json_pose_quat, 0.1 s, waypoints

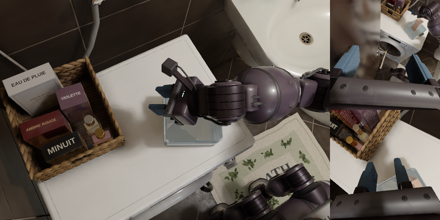R 366 -622 1020, 48 -53 -71, -76 -66 -2, 37. L 369 -33 1335, 37 -75 -54, -91 -40 -7, 94. Camera 527 -451 1643, -24 -22 -94, -87 49 11
{"right": {"position": [0.366, -0.622, 1.020], "rotation": [0.150, 0.838, -0.387, 0.353], "gripper": 0.037}, "left": {"position": [0.369, -0.033, 1.335], "rotation": [0.234, 0.725, -0.497, 0.416], "gripper": 0.094}}

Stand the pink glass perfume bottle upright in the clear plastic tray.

{"right": {"position": [0.442, -0.630, 1.020], "rotation": [0.180, 0.791, -0.506, 0.295]}, "left": {"position": [0.369, -0.034, 1.335]}}
